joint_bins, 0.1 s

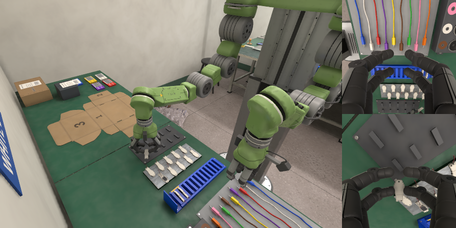R joints -1 18 43 44 132 132 -12, 603 -191 49, 0 0 -100, -81 58 -1, 12, tips 19 -14 130, 18 14 131, -18 15 131, -18 -15 131. L joints -3 -12 89 41 105 165 -72, 505 172 163, 0 0 -100, 100 0 0, 18, tips 18 17 147, 18 -17 146, -18 -17 146, -18 17 146. Torso joints 663. Base. Camera 897 277 636, -55 -60 -59, -75 66 2

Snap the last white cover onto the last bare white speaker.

124 132 122 132 124 133 164 25 128 128 128 128 128 128 128 128 128 128 128 128 128 128 128 128 128 128 128 37 128 128 128 128 128 128 128 128 128 128 128 128 128 128 128 128
